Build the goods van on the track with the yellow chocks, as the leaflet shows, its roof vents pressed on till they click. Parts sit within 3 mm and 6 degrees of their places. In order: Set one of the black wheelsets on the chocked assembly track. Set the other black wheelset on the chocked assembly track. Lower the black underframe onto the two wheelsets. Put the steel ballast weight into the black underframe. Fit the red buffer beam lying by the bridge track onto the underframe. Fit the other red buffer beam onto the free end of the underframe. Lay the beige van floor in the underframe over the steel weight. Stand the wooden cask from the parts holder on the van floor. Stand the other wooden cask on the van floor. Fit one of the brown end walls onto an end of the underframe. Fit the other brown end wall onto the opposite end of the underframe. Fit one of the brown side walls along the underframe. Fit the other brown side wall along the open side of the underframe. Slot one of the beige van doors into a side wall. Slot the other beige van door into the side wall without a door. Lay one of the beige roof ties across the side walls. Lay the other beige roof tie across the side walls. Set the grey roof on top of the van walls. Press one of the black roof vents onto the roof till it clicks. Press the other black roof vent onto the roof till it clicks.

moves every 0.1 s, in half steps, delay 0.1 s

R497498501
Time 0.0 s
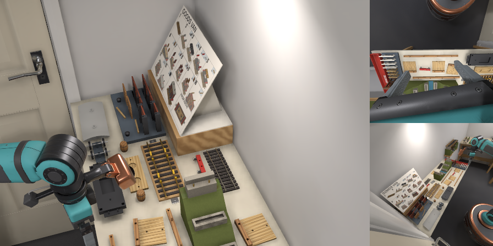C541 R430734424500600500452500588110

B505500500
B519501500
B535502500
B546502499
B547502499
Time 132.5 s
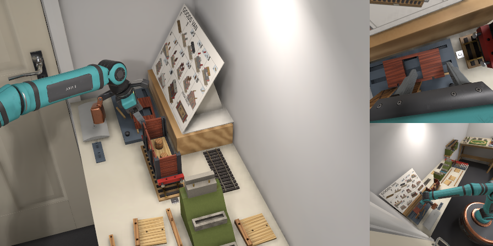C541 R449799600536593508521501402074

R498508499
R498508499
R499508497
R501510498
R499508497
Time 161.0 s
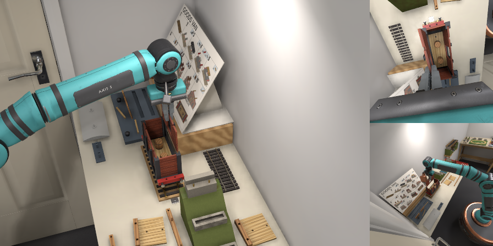C541 R477756546500600500404500472004

R498510499
R498510499
R498498499
hold
R500498500
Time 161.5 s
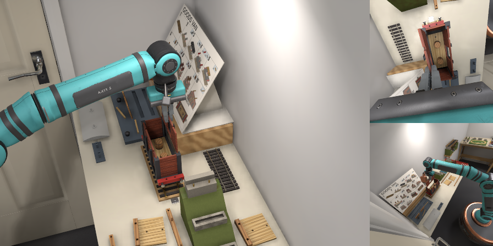C541 R477757546500600500404500472004

hold
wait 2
R498488499
R498480499
hold
R498490499
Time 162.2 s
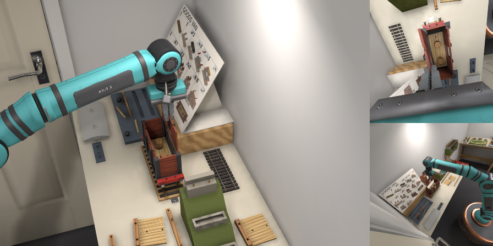C541 R477755546500600500404500472004

hold
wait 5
R498498499
R499502497497502501500
R499506497
R498510499
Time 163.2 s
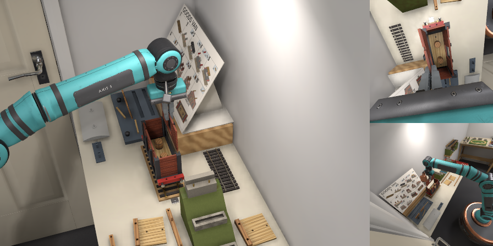C541 R477756546500600499404500472004

R497508498
R497508498
R498508499
R498510499
R498510499
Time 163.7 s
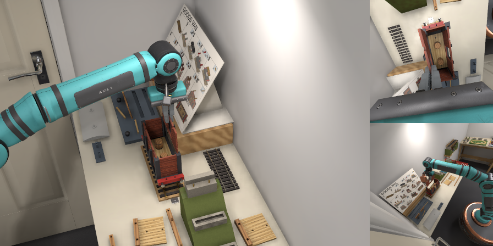C541 R477758546500600498404500473004

R498494499
R498490499
hold
hold
hold
